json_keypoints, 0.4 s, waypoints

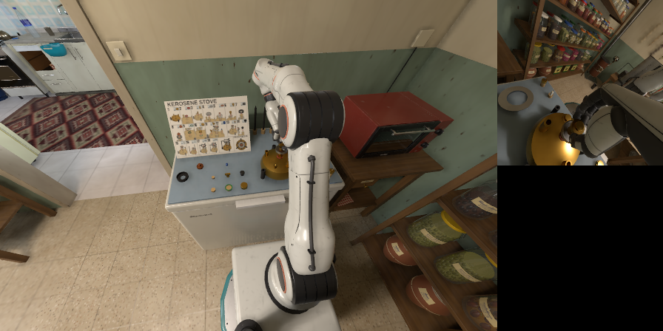R 559 -89 195, -1 -1 -100, -91 -41 1, 29, tips 21 40 176, 34 91 178, 9 91 178, -15 60 80, -31 59 72. Base. Head -8 50. Camera 19 146 708, 64 -9 -77, -14 -99 0
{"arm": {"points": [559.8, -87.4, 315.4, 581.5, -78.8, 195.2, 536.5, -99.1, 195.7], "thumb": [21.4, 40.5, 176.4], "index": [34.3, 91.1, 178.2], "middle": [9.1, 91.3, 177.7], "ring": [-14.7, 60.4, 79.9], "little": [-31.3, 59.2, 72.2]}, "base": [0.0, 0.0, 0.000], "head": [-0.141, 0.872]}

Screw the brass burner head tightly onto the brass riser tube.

{"arm": {"points": [559.3, -91.3, 316.6, 575.0, -81.9, 196.7, 542.7, -97.8, 196.6], "thumb": [22.0, 41.8, 176.0], "index": [33.8, 90.5, 177.7], "middle": [9.1, 90.8, 177.1], "ring": [-14.9, 60.8, 79.8], "little": [-30.5, 59.0, 72.8]}, "base": [0.0, 0.1, 0.000], "head": [-0.146, 0.868]}
